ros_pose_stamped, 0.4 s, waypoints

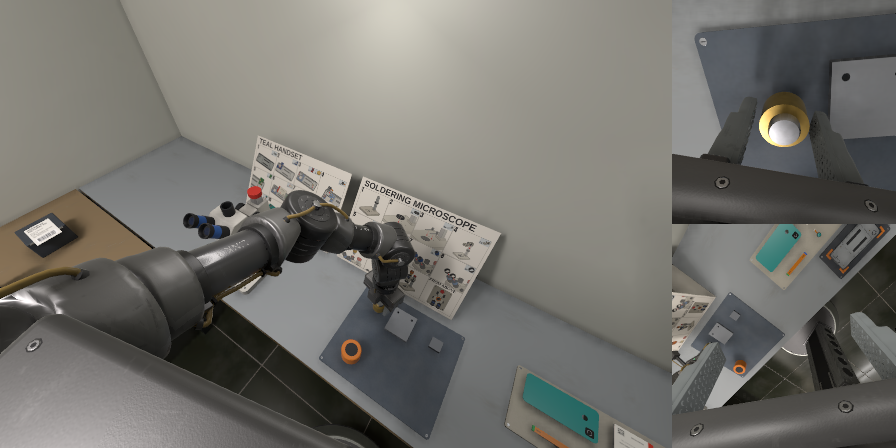R 390 -410 1369, 0 0 -100, -77 -64 0, 110. L 523 35 843, 1 0 -100, -53 -85 0, 47. Base. Head 20 48. Camera 124 27 1624, 63 23 -74, 34 -94 0
right_pose: {position: {x: 0.3901, y: -0.4097, z: 1.3690}, orientation: {x: 0.906, y: -0.423, z: 0.000, w: 0.001}}
right_gripper: {position: 0.1100}
left_pose: {position: {x: 0.5235, y: 0.0345, z: 0.8434}, orientation: {x: -0.961, y: 0.278, z: -0.004, w: 0.000}}
left_gripper: {position: 0.0472}
base: {forward: 0.0000, left: 0.0000, turn_left: 0.000}
head: {pan: 0.351, tilt: 0.839}

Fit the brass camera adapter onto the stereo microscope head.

left_pose: {position: {x: 0.5232, y: 0.0345, z: 0.8432}, orientation: {x: -0.961, y: 0.278, z: -0.003, w: 0.001}}
left_gripper: {position: 0.0265}
base: {forward: -0.0001, left: 0.0000, turn_left: 0.000}
